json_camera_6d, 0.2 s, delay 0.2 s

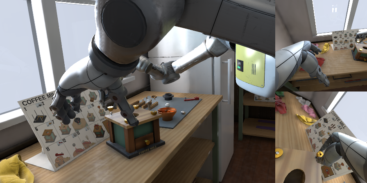R -118 66 1058, 8 97 23, -98 12 -16, 10, tips 16 32 134, 16 68 136, 7 48 68, -11 47 60. L -65 38 444, 15 71 68, 95 9 -31, 104, tips 9 10 133, 25 -112 135, 6 -113 135, -11 -113 131. Base. Camera 473, -8 -97 -23
{"right": {"position": [-0.118, 0.066, 1.058], "rotation": [0.184, 0.212, -0.960, -0.979, 0.123, -0.161], "gripper": 0.010, "thumb": [0.016, 0.032, 0.134], "index": [0.016, 0.068, 0.136], "middle": [0.007, 0.048, 0.068], "ring": [-0.011, 0.047, 0.060]}, "left": {"position": [-0.065, 0.038, 0.444], "rotation": [0.281, -0.696, 0.661, 0.947, 0.091, -0.307], "gripper": 0.104, "thumb": [0.009, 0.010, 0.133], "index": [0.025, -0.112, 0.135], "middle": [0.006, -0.113, 0.135], "ring": [-0.011, -0.113, 0.131]}, "base": [0.000, 0.000, 0.000]}

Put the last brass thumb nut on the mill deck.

{"right": {"position": [-0.118, 0.068, 1.060], "rotation": [0.186, 0.211, -0.960, -0.979, 0.119, -0.163], "gripper": 0.000, "thumb": [0.016, 0.045, 0.130], "index": [0.018, 0.055, 0.131], "middle": [0.007, 0.048, 0.068], "ring": [-0.011, 0.046, 0.061]}, "left": {"position": [-0.064, 0.037, 0.445], "rotation": [0.282, -0.694, 0.662, 0.947, 0.092, -0.307], "gripper": 0.104, "thumb": [0.009, 0.010, 0.133], "index": [0.025, -0.112, 0.135], "middle": [0.007, -0.113, 0.135], "ring": [-0.011, -0.113, 0.131]}, "base": [0.000, 0.000, 0.000]}
